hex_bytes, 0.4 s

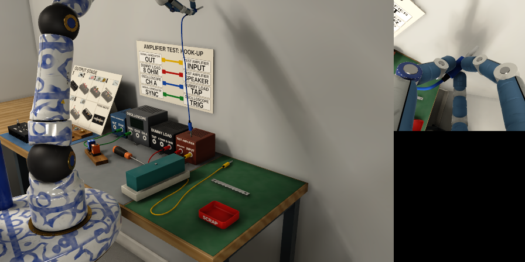R -22 52 1311, 75 53 41, 64 -42 -64, 11, tips 0 -14 146, 10 5 145, -13 8 147. Base. Camera 631, 0 35 94, 100 1 0

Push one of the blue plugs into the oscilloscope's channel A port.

7FC7F58057FD8027EDFFF800800800800800800800800800800800800
